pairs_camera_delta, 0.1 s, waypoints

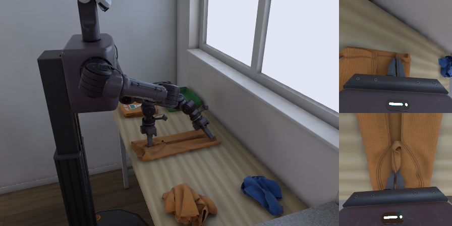R -105 166 1577, 2 89 45, 36 41 -84, 5. L 233 133 1651, 60 79 9, 31 -13 -94, 2. Base. Camera 892, -1 -89 -45

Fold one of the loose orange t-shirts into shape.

R: position x=+0 y=-7 z=-9 rotation rx=+0.3 ry=-0.4 rz=+0.2 grip=-1 | L: position x=+0 y=-7 z=-9 grip=-1 | base forward=+0 left=+0 turn_left=-0.1
